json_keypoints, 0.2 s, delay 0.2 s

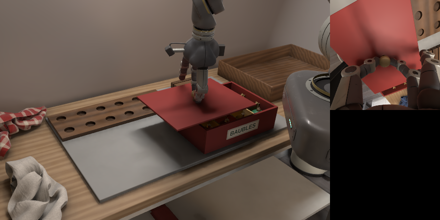R 379 -239 160, 3 -9 -100, 29 -95 10, 24, tips 0 -26 175, 30 100 175, 0 21 178, -30 107 171. Base. Camera 308 712 628, 15 -86 -49, -98 -19 3
{"arm": {"points": [375.9, -228.0, 279.0, 373.0, -218.4, 157.4, 385.5, -259.9, 161.6], "thumb": [0.0, -25.5, 175.1], "index": [30.3, 99.6, 174.9], "middle": [0.0, 21.4, 177.7], "ring": [-30.3, 106.8, 171.1]}, "base": [0.0, 0.0, 0.000]}

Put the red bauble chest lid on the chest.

{"arm": {"points": [318.7, -281.0, 278.5, 317.7, -278.5, 157.7, 325.9, -305.8, 160.5], "thumb": [0.0, 0.8, 164.2], "index": [30.3, 99.3, 175.0], "middle": [0.0, -18.6, 156.6], "ring": [-30.3, 108.3, 170.0]}}
